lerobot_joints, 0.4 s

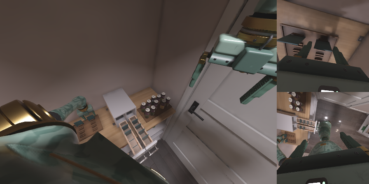R joints 124 20 -93 100 -94 114 -137, 346 -42 1492, 0 0 -100, 0 -100 0, 110. L joints -3 48 2 47 78 -72 47, 224 637 929, 1 -1 -100, 90 -44 1, 71. Torso joints 620. Base. Head 32 45. Camera 83 43 1661, 61 37 -70, 52 -85 0
{"right_j1.pos": 124.4, "right_j2.pos": 20.0, "right_j3.pos": -93.1, "right_j4.pos": 100.3, "right_j5.pos": -94.3, "right_j6.pos": 113.7, "right_j7.pos": -137.2, "right_grip.pos": 100, "left_j1.pos": -2.6, "left_j2.pos": 47.5, "left_j3.pos": 1.8, "left_j4.pos": 46.7, "left_j5.pos": 78.0, "left_j6.pos": -71.8, "left_j7.pos": 47.0, "left_grip.pos": 65, "t1.pos": 619.7, "forward.pos": 0.0, "left.pos": 0.0, "turn_left.pos": 0.0, "pan.pos": 31.5, "tilt.pos": 44.6}

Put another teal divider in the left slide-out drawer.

{"right_j1.pos": 124.4, "right_j2.pos": 20.0, "right_j3.pos": -93.1, "right_j4.pos": 100.3, "right_j5.pos": -94.3, "right_j6.pos": 113.7, "right_j7.pos": -137.2, "right_grip.pos": 100, "left_j1.pos": -2.7, "left_j2.pos": 47.6, "left_j3.pos": 1.5, "left_j4.pos": 47.2, "left_j5.pos": 77.4, "left_j6.pos": -71.9, "left_j7.pos": 47.8, "left_grip.pos": 43, "t1.pos": 619.7, "forward.pos": 0.0, "left.pos": -0.1, "turn_left.pos": 0.0, "pan.pos": 31.5, "tilt.pos": 44.6}
